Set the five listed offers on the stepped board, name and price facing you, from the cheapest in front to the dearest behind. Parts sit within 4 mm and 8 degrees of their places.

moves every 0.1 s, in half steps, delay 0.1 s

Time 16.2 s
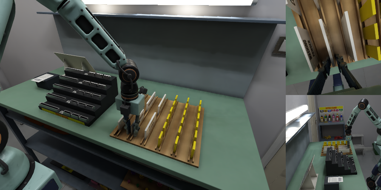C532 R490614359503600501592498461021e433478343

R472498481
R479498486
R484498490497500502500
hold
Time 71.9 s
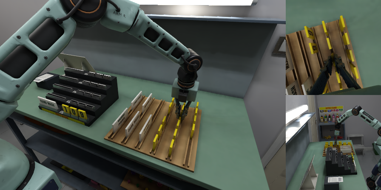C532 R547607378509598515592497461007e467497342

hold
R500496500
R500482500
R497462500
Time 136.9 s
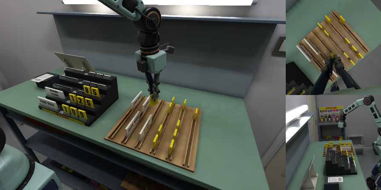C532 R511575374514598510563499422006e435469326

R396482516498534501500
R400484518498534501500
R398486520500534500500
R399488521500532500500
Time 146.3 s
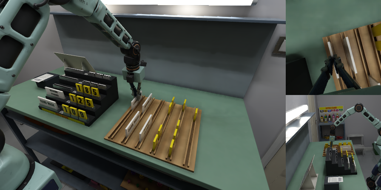C532 R495605417509598515592498461007e446486347

R488416502500516500500
R472406504500526500500
R457410506498534501500
R441418509498536501500
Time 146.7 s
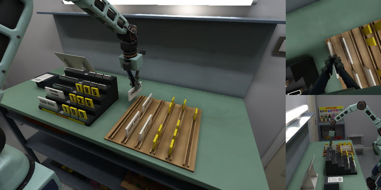C532 R492588418510598515587498450007e440479342

R429428510498536501500
R421440509500536500500
R413448510500536500500
R409456511498536501500
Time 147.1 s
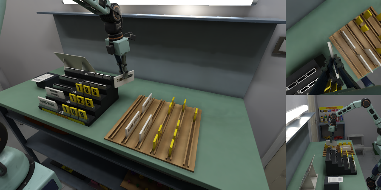C532 R477572420513598512569499428007e428474338

R406464513498536501500
R406470513498536501500
R400472513500536500500
R400478513500536500500
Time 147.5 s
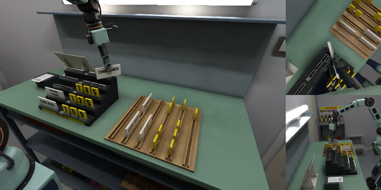C532 R456563423516599507547499412007e418472337

R399484514500538500500
R399490514500538500500
R397494512501536502500
R399498514501536502500
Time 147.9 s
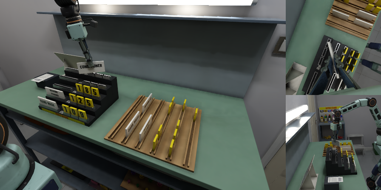C532 R433560426518598503521499402007e410472338

R399504514500536503500
R399512514498536501500
R400520513500536500500
R403530513503536500500
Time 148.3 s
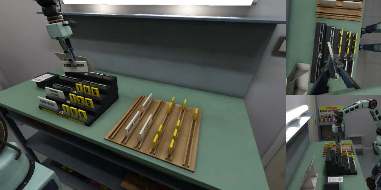C532 R411560429517599498494499400007e401476343

R410542512501536502500
R426558510501534502500
R446570509500528500500
R470562504500516500500
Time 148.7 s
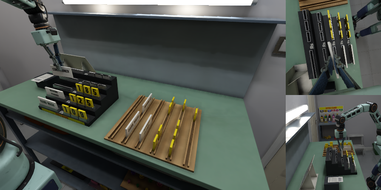C532 R391570431516598494467500406007e392483350

R488546502
R497524500
R500508500501500502500
R500500500
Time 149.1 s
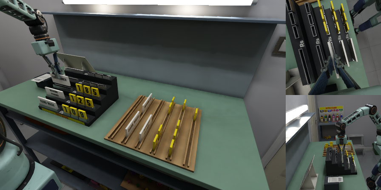C532 R387580432516598493461500408007e389487353

hold
hold
R500504500
R500508500
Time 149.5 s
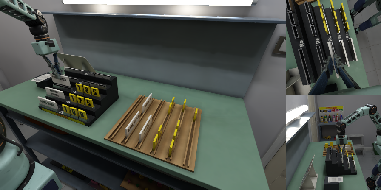C532 R387580432515599493461500408007e389487353

R500512497
R500512497
R500510500
R498510501
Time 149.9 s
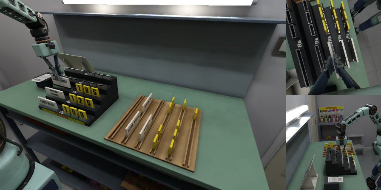C532 R387583432516599493461500408007e389487353

R500510500
R500510500
R500510500
R500512500
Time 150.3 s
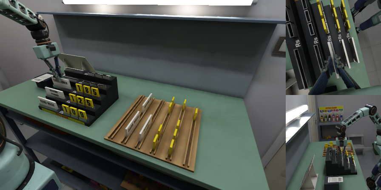C532 R387585432516599493461500408007e389488354

R500512500
R500510500
R500508500
hold
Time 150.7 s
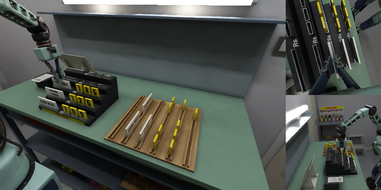C532 R387588432516599493461500408007e389488354

hold
R500500500500500500523
hold
hold
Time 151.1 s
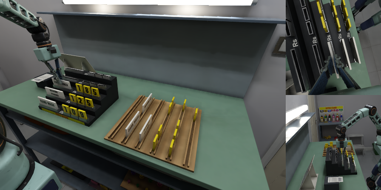C532 R387588432516599493461500408011e388489354

hold
hold
hold
hold
R500488500
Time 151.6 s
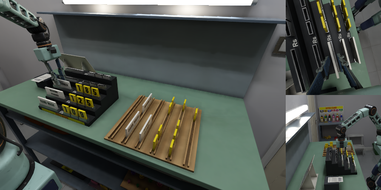C532 R387588432516599493461500408030e388489355

R502472499
R515464493500498500500
R534466485500496500500
R563470473500486500500
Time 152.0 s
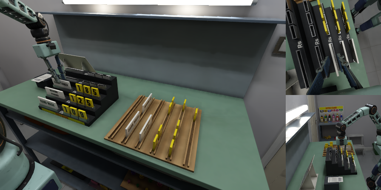C532 R389582431516599494462500408030e389487353

R584474464498474501500
R597480461498468501500
R598488463500468500500
R599492465499468498500
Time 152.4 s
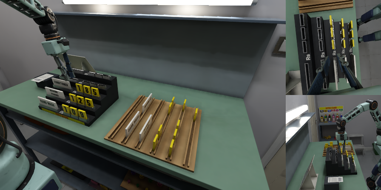C532 R408577423516599496480500402030e398478345

R599492467499468498500
R600496469500468500500
R600498469500468500500
R602500470499468498500
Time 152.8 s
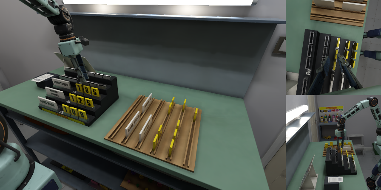C532 R430576416516599501504500400030e407471336

R603502472499468498500
R604504474499468498500
R604504476500468500500
R602508478500468500500
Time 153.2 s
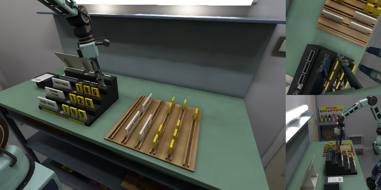C532 R453576409516599504529499404030e415469332

R602508478499468498500
R603510479499466498500
R602512483500468500500
R602514483500468500500
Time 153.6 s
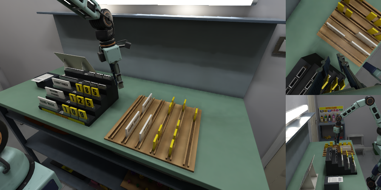C532 R476579405515599508551499414030e424470331

R604514484502466499500
R606516485502468499500
R604518486500468497500
R603520488500468497500
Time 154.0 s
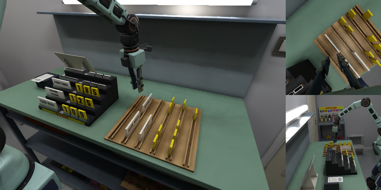C532 R499582401513599511570499429030e436473334

R602520490502468499500
R603524492500468500500
R602528493500468500500
R597532494502472499500
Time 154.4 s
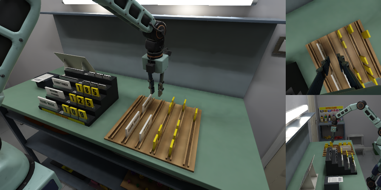C532 R522587399510599513586498449030e451481337

R589534496503478498500
R560530498502488499500
R532524498
R510512500
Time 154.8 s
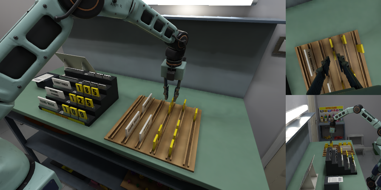C532 R538594398507599515592499461030e466493339

R501502502500500497500
hold
hold
R500516500
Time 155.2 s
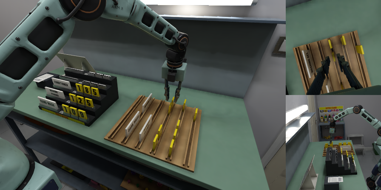C532 R539595398509599515592498461030e467494339

R500532500
R497544500
R498546501
R500538500
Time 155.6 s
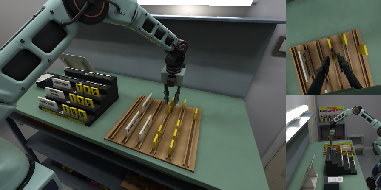C532 R538602398509599515592498461030e468495340

R500524500
R499512498
hold
hold
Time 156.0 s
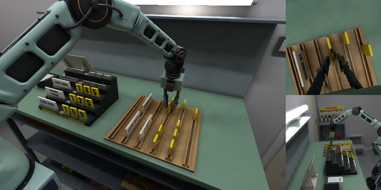C532 R538607398509599515592498461030e469498341

R500498500501500502470
hold
hold
hold
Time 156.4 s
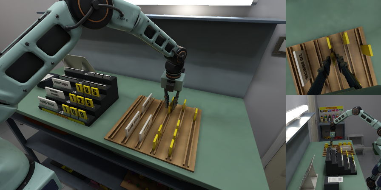C532 R539607398508599515592499461017e470498341

hold
hold
R500498500
R500482500
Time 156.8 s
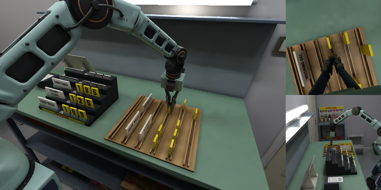C532 R538607398508599515592499461006e470498341

R498460501
R488440502499508498500
R475428504499518498500
R459432509500528500500
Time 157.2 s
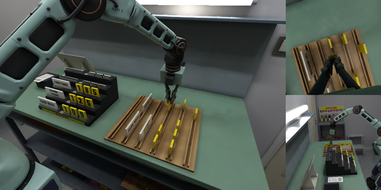C532 R537597398509598515590498457006e467494340

R449444513498534501500
R441456516498536501500
R436462515498536501500
R433466515498536501500
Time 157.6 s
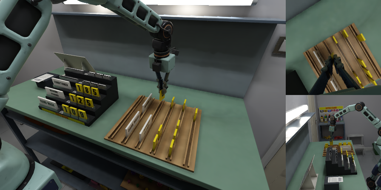C532 R525585401513598512576498435006e455485340

R431470516498536501500
R430476517500538503500
R427478517501538502500
R427480517500536500500
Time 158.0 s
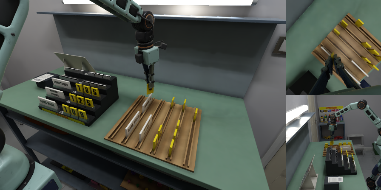C532 R510579405515599509555499416006e442479340

R427480517500536500500
R430484517498536501500
R428484516498536501500
R427486517500536500500
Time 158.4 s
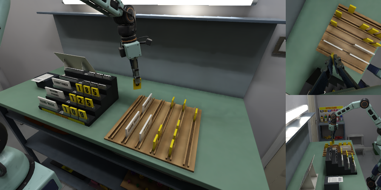C532 R494574409517598505530499405006e432476340

R424488517500538500500
R427488517500538500500
R425490518498538501500
R425492518498536501500
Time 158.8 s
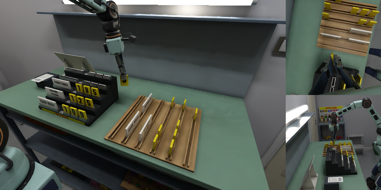C532 R477572413518598500502500400006e423474341

R427494517500536500500
R427494517500536500500
R425496518500536500500
R424504520500530500500
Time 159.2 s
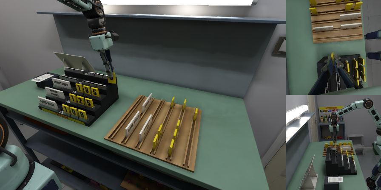C532 R461570417517598495474500403006e416475343

R427510517500524500500
R450514511501514502500
R477514506
hold
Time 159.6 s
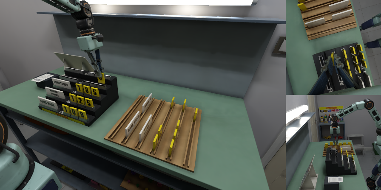C532 R447572420516598493460500408006e410477345

R500502500
R500500500
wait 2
R500504500
R500510500
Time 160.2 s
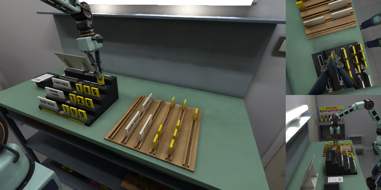C532 R447573420515599493460500408006e410477345

R501512502
R501512502
R500512500
R499510498
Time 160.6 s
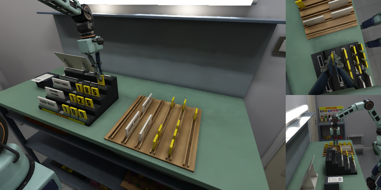C532 R447575420515599493461500408006e410477346

R499510498
R500512500
R500512500
R500510500
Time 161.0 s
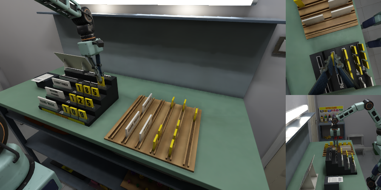C532 R447578420515599493461500408006e409478347

R500510500
hold
hold
R500502500500500500523
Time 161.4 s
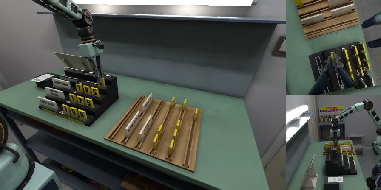C532 R447580420516599493461500408006e409478347

hold
hold
hold
hold
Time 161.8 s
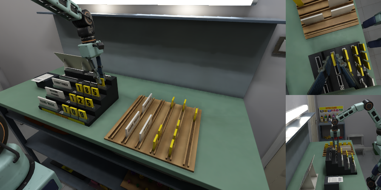C532 R447580420516599493461500408027e409478347

hold
R500498500
R500482500
R503462500500498500500
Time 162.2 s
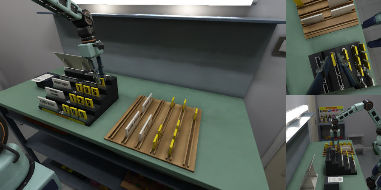C532 R447580420516599493461500408030e409478347

R512438498500492500500
R524426499499482498500
R544434498500472500500
R563450496500466500500
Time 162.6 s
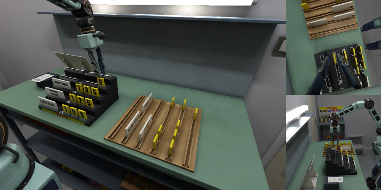C532 R450567420517598494467500406030e411475343

R579468493500466500500
R583482493500464500500
R585496494500464500500
R586502493500464500500
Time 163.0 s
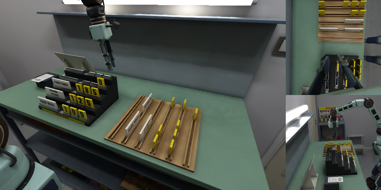C532 R466559418517599499493500400030e418474341

R583508493500464500500
R585512494500464500500
R585518494500464500500
R585520494500464500500
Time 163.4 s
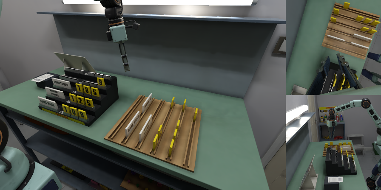C532 R485561417516599503520500402030e426475342

R583522493502464499500
R582524494502464499500
R581526492500464497500
R582528494500464497500
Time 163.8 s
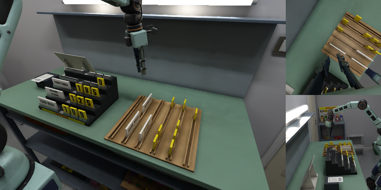C532 R503566415515599507546499411030e437479344

R579530494500464500500
R579534494500464500500
R577538495502464499500
R575540494502464499500
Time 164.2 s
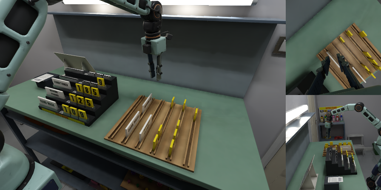C532 R521573414513599510569499428030e450487346

R572546494502464499500
R569552494502464499500
R562558494502468499500
R550560496502474499500
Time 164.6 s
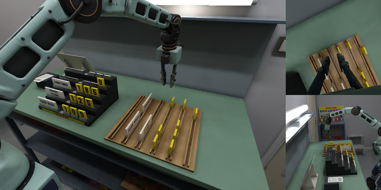C532 R537583412510599514586499449030e464498346

R532554498502484499500
R514540499
R504520499
R500508500
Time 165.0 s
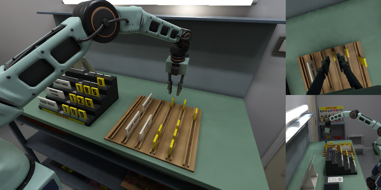C532 R544594412508599515592499461030e472507347

hold
hold
R500514500
R500530500
